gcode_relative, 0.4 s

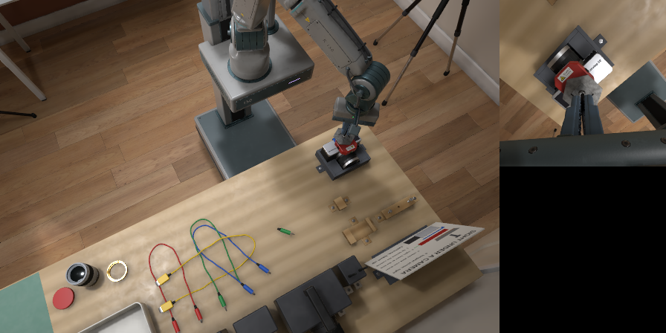R 507 88 996, 0 1 -100, -64 -77 -1, 4. Base. Camera 820 -374 1841, -37 17 -91, 46 89 -2

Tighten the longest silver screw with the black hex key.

G91 G1 X0.3 Y0.1 Z-5.5 A-0.2 B-0.1 C18.3 S0.5
